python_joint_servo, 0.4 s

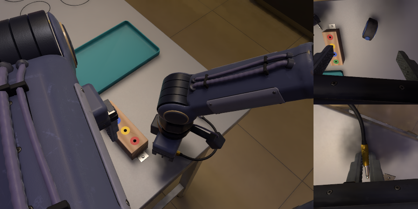R joints -42 53 -8 88 -12 52 12, 435 72 863, 0 0 -100, -54 84 0, 11. L joints -7 13 -1 87 -20 83 9, 444 260 1077, 0 0 -100, 0 100 0, 110. Torso joints 477. Camera 251 262 1499, 41 -31 -86, -55 -83 4
right.servo_j([-0.734, 0.927, -0.142, 1.542, -0.215, 0.901, 0.214])
right.gripper.move(0.011)
left.servo_j([-0.117, 0.230, -0.017, 1.512, -0.347, 1.444, 0.152])
left.gripper.move(0.110)
torso.move(0.477)

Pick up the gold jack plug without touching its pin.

right.servo_j([-0.702, 0.890, -0.116, 1.488, -0.161, 1.005, 0.206])
right.gripper.move(0.000)
left.servo_j([-0.107, 0.267, -0.027, 1.463, -0.302, 1.474, 0.207])
left.gripper.move(0.070)
